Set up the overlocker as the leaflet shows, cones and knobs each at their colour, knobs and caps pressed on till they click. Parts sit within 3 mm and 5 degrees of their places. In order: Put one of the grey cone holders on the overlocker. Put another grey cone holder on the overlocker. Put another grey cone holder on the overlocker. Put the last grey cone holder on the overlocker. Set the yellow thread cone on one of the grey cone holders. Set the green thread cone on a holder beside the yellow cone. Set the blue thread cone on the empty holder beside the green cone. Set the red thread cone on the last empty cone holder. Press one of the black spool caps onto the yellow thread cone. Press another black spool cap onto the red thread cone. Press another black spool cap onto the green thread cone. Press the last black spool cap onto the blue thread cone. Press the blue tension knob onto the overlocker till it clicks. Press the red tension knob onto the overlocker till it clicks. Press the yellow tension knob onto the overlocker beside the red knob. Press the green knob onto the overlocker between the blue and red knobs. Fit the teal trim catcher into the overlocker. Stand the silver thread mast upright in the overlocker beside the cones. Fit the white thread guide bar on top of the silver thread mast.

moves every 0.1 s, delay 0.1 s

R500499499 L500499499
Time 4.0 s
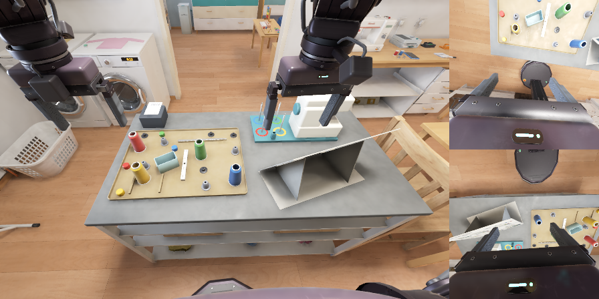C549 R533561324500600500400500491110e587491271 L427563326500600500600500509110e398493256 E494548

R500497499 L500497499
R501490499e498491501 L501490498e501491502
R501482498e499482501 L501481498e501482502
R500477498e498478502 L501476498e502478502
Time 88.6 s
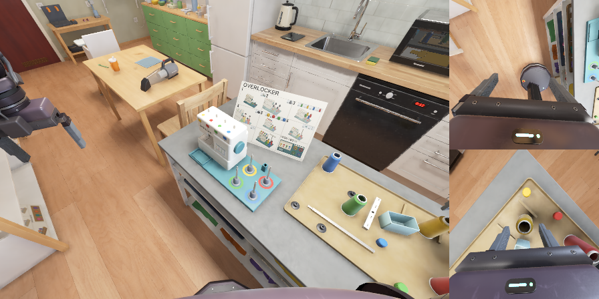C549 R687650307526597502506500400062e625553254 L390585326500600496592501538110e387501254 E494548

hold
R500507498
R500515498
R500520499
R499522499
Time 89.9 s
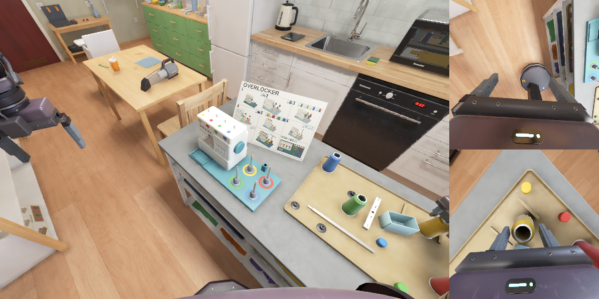C549 R687663307526597501506500400062e623556260 L390585326500600496592501538110e387501254 E494548

hold
R499498498500500500460
R499498498500500500460
R499498499501500500490
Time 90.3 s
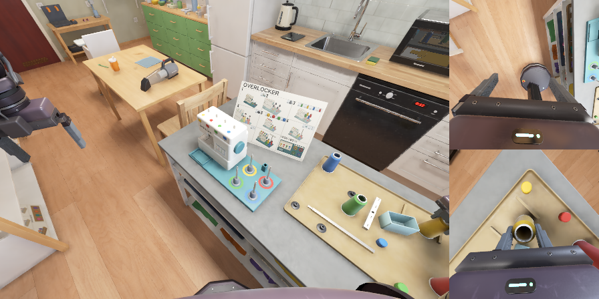C549 R687663307526597501506500400045e623556260 L390585326500600496592501538110e387501254 E494548

R499498499501500500490
R499498499500500500490
hold
hold
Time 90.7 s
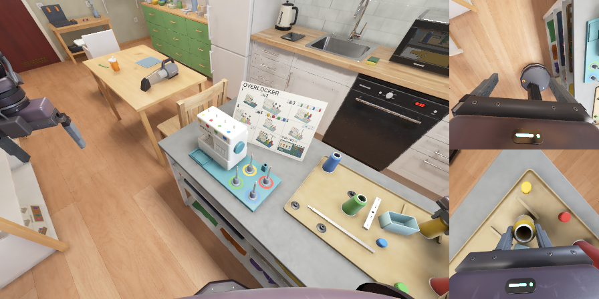C549 R687663307526597502506500400045e623556260 L390584326500600496592501538110e387501254 E494548

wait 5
R499498499
hold
hold
R499487499
R499474499
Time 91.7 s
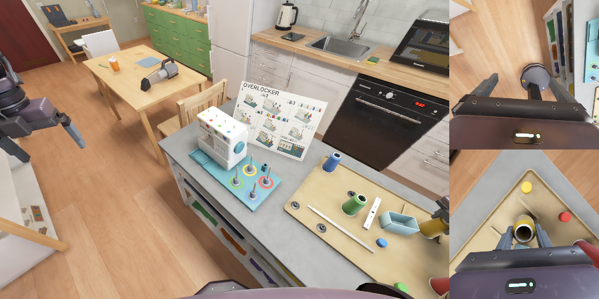C549 R687663307526597502506500400045e623556260 L390585326500600496592501538110e387501254 E494548

R498461499
R496452501500499500500
R490449505500497500500
R483453511500494500500
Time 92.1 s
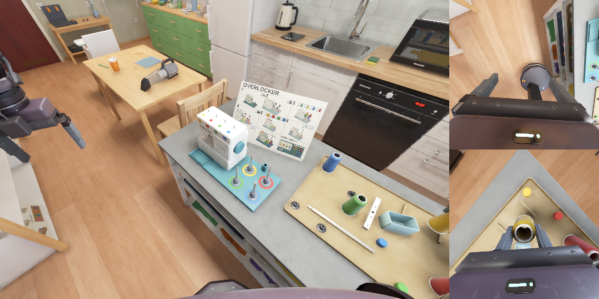C549 R687647307526597502507500400045e625553252 L390584326500600496592501538110e387501254 E494548

R474462519500490500500
R466473526500486500500
R461484531499484500500
R458490533500483500500
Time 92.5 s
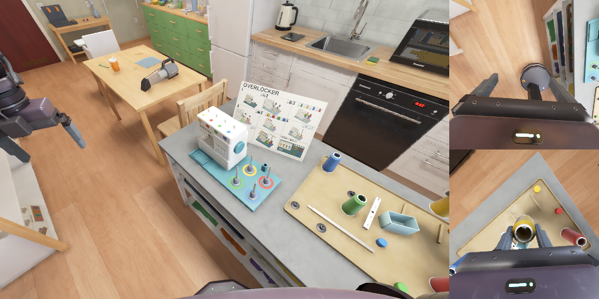C549 R676631316525597506521500402045e626551247 L390585327500600496592501538110e387501255 E494548

R456493532500483500500
R457494531500483500500
R457494531500483500500
R456494530500483500500
